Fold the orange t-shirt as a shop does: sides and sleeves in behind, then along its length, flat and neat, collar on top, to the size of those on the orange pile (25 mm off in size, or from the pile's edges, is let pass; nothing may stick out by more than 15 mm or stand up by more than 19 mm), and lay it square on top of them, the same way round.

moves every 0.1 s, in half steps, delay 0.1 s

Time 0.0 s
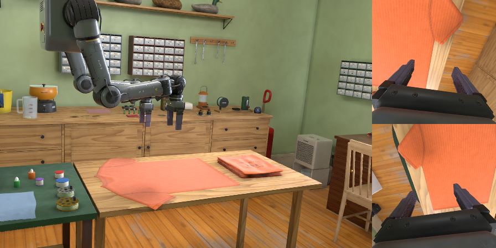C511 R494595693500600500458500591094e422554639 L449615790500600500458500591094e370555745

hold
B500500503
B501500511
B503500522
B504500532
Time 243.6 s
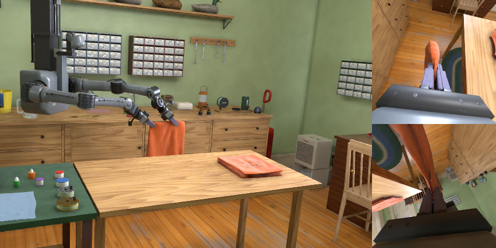C511 R458634871568556548459475588008e366583778 L496634889563572530543501410010e389574904

R508524511504500501500 L508524511
R508522509504500501500 L506522509504500501500
R505522507504500501500 L506520509
R505518507504500501500e500506510 L507516505502500502500
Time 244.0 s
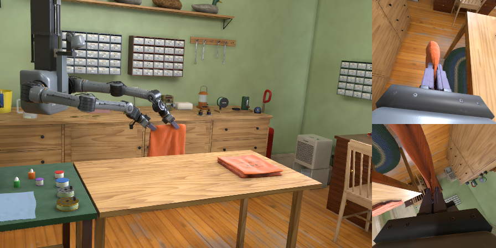C511 R459640874567556549459472587008e366587781 L498640892562571532543504410010e388578901

R503510504 L503510506
hold
hold
hold
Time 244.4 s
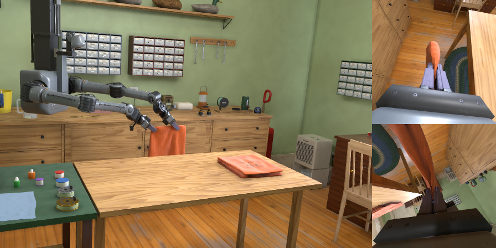C511 R460642874567555550459471587008e366588783 L499642892562572533543505410010e388580898

hold
hold
L500500500
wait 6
R500506500e500508502 L500506500e500506500
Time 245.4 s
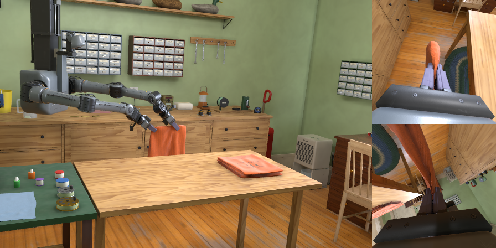C511 R460642874567555550459471587008e366588783 L499642892562572533543505410010e388580898

R500522500e500522502 L500522500e502522498
R500536500e500536502 L500536500e502536498
R498542500e500542500 L500542500e502540498
R500536500e500534502 L500536500e502534500
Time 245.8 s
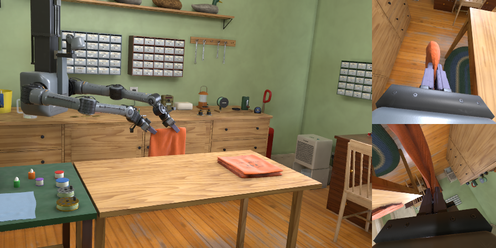C511 R460647874567555550459471587008e365593783 L499646892562572533543505410010e388585897

R502524502e500526500 L500522500e500524502
R500506502e502514498 Le500512502
R500498500
hold
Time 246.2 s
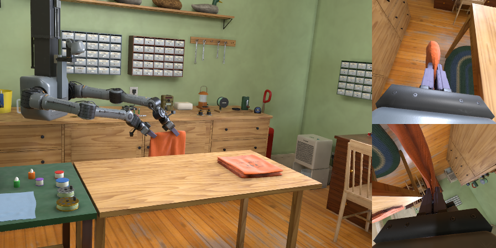C511 R460652874567555550459471587008e366599783 L499652892562571533543505410010e388590898

hold
L500502500
hold
hold
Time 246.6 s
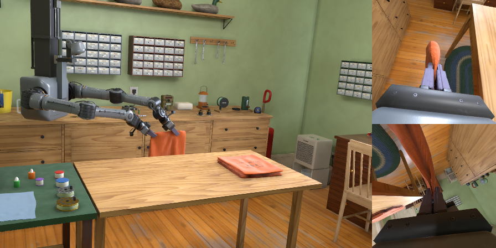C511 R460652874567555550459471587008e366598783 L499651892562572533543505410010e388590898

hold
B501499500
B505495500
B511488500
B519481500
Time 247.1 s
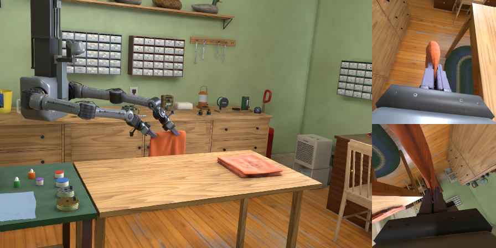C511 R460652874567555550459471587008e366598782 L499652892562572533543505410010e388590897

B526475500
B531469500
B536463500
B540459499
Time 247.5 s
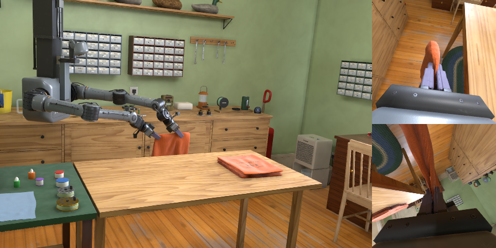C511 R469652861567555550459471587008e375598769 L508652879562571533543505410010e397590884

B543456499
B545454500
B547453500
B547453500
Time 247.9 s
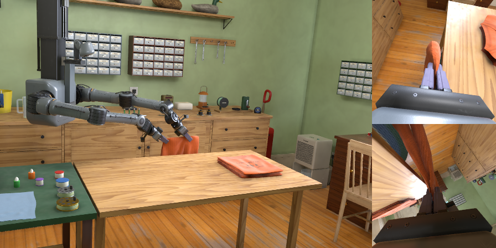C511 R484652838567555550459471587008e390598747 L523652856562572533542505410010e412590862

B545455500
B543457500
B540460499
B535464499
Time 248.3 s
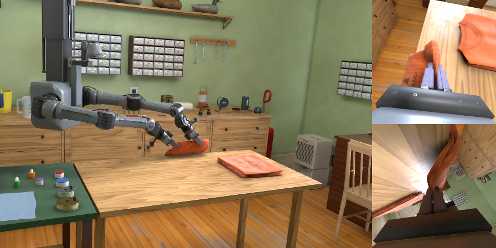C511 R501652814567555550459471587008e406598723 L539652832562572533543505410010e428590838

B530469500
B525475500
B518482500
B510489500
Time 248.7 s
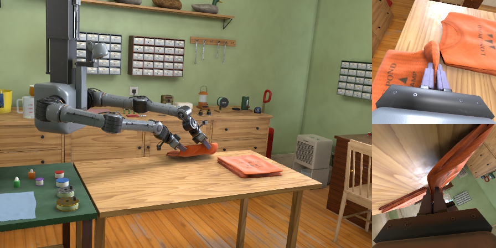C511 R512652797567555550459471587008e417599706 L551652815562572533542505410010e440590821

B504495500
hold
hold
hold
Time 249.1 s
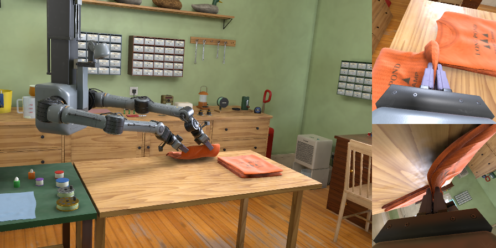C511 R514652794567555550459471587008e419599703 L553652812562572533542505410010e442590817

hold
hold
hold
hold
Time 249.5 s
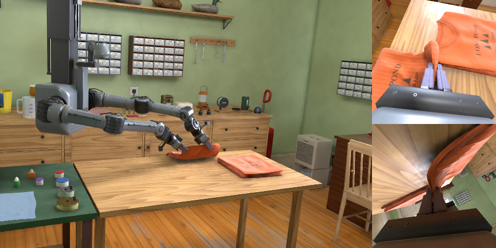C511 R514652794567555550459471587008e419598703 L553652812562572533542505410010e442590818

hold
hold
hold
hold
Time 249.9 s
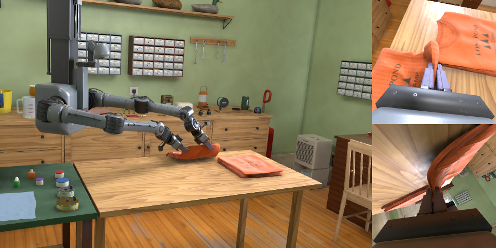C511 R514652794567555550459471587008e419598703 L553652812562572533542505410010e442590818

hold
hold
hold
hold
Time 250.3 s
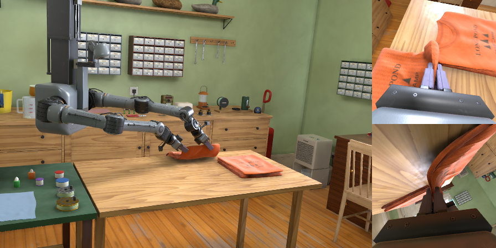C511 R514652794567555550459471587008e419598703 L553652812562572533542505410010e442590818

hold
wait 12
R502504498504500501500
R505510495509500504500
R507514495511500506500
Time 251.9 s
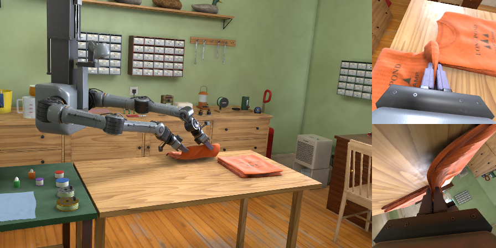C511 R514653794566555551460469586008e419599703 L553652812562572533542505410010e442590818

R507514495513500506500
R507514495516500507500
R507518495518500507500
R509518492518500507500
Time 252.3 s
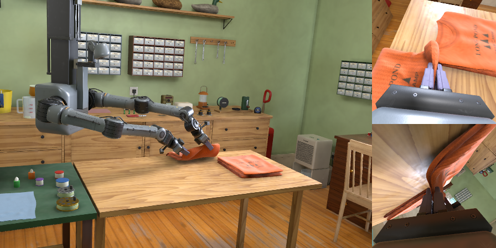C511 R516656792563553557462458582008e418603702 L553652812562572533542505410010e442590818

R509518492518500509500
R511516492516500509500
R509518492516500507500
R507516495516500507500
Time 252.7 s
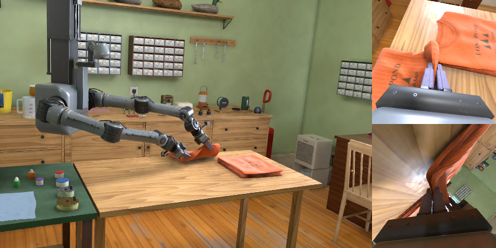C511 R518660791560549563464446576008e417608702 L553652812562571533542505410010e442590818

R507516493514500508500
R507512493511500506500
R505512495511500504500
hold
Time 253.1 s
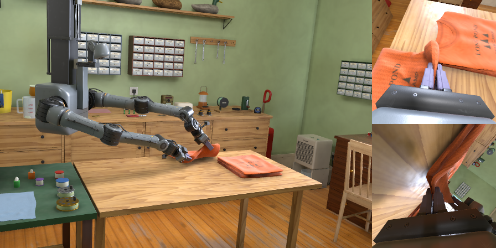C511 R519663789558545568467437570008e416612703 L553652812562571533542505410010e442590818

R500502498
hold
hold
hold
R500500500500502502511
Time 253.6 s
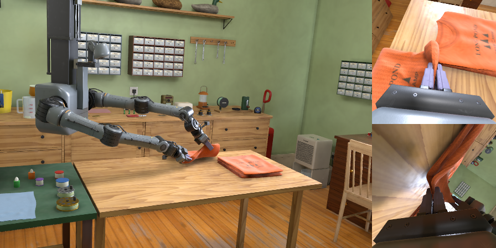C511 R520663789558544568467436569008e416613703 L553652812562571533542505410010e442591818

R500498502500502502529
R497496507
R497494507
hold
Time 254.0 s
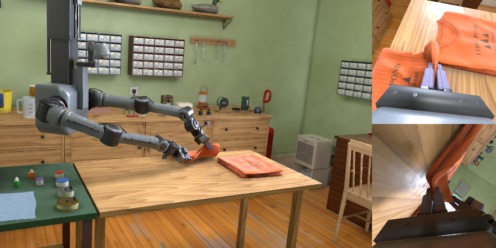C511 R519663790558544568468435569008e416613704 L553652812562571533542505410010e442591818

hold
hold
R500498498
R500498488
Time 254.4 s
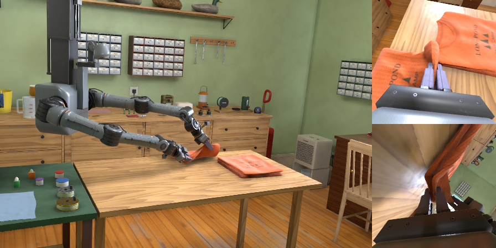C511 R519662790558544568468435569022e416613704 L553652812562571533542505410010e442590818

R499496474
R497496464498500500500
R496494460498498500500e499486464
R496488460498498500500
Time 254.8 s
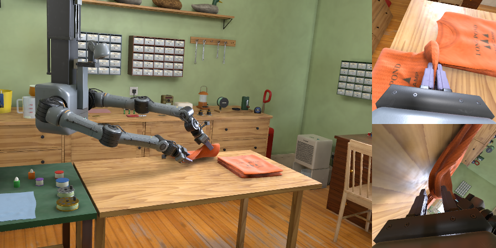C511 R519662785558545568469436570037e416613699 L553652812562571533542505410010e442590818

R496484458496498501500
R492480457496498501500
R489472455494498499500
R487466456492498500500
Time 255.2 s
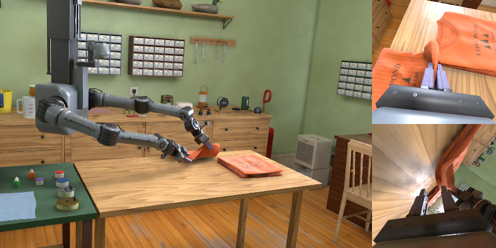C511 R517659776557547567468437571037e415609689 L553652812562571533542505410010e442590818

R484462458490498500500
R482458461490496500500
R482460461488496500500
R482460461485496499500e491452463
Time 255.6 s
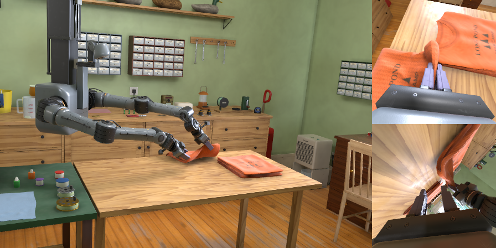C511 R514650766556551565466443575037e413603679 L553652812562571533542505410010e442590818

R482460461485496499500
R480462461484496501500
R481464463484496501500
R483466465484496501500
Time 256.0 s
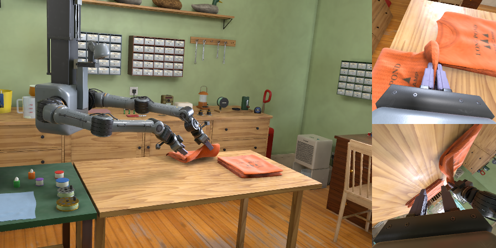C511 R510641757555558560464452580037e411593671 L553652812562572533542505410010e442591818

R483470467482496501500
R484472470482496499500
R485474474484496499500
R489478476486498501500
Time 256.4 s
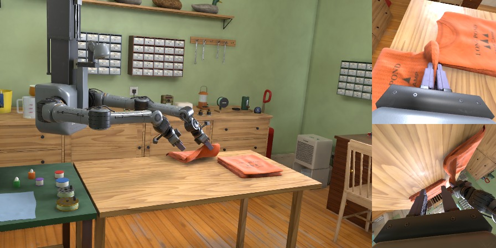C511 R506634750553565553461463584037e409585667 L553652812562571533542505410010e442591818

R490482480488498502500
R494490489492500502500
hold
hold
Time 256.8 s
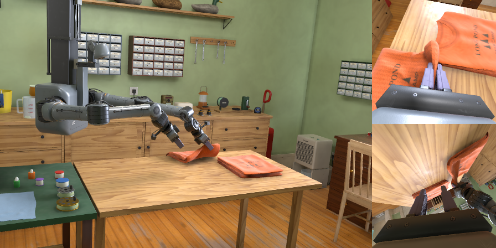C511 R504631745552570548460470587037e408580666 L553652812562571533542505410010e442591818

hold
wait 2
L500500502
L499500506 B500500499
L498500509500498500500 B500500497
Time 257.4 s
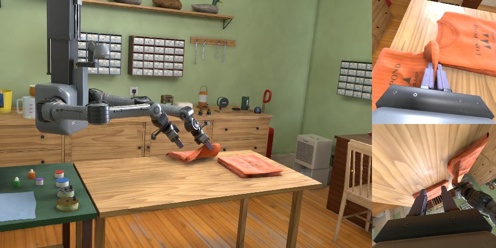C511 R504631746553570548461470587037e408580667 L553652812562572533542505410010e442591818

L498498513 B500500495
L497500517500498500500 B500500494
L496500523500498500500 B500500493
L495500527500496500500 B500500492
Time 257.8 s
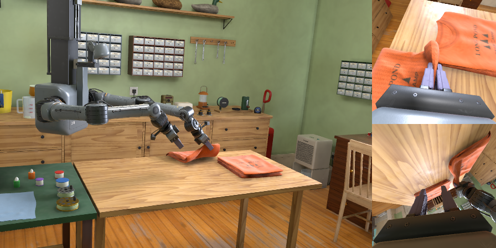C511 R503631743553570547462470588037e407580666 L553652812562571532542504409010e443590820

L494500530500496502500 B500500491
L493500532500496502500 B500500489
L492500537500494500500 B500500487
L491500541500494500500 B500500486
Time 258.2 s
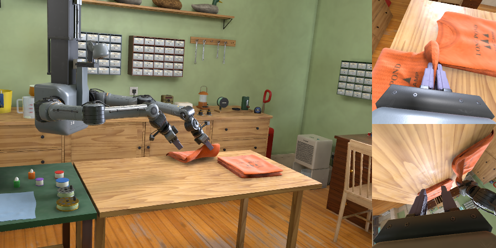C511 R502631738555570545465470589037e404580664 L553652812562572533543505410010e445589824

L490500544500494500500 B500500486
L492500548500494500500 B500500485
L491500550500494500500 B500500483
L488498553502494501500 B500500482
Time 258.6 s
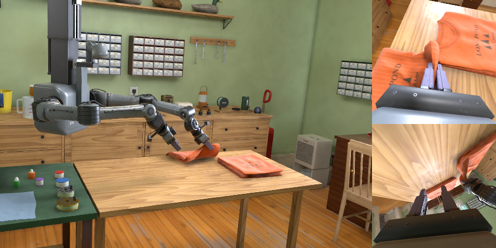C511 R501631730557570543469470590037e399580661 L553652813562572533543504410010e448588829

L488498558501492502500 B500500481
L489500560500492500500 B500500480
L488500561500492500500 B500500480
L486500564500492500500 B500500479
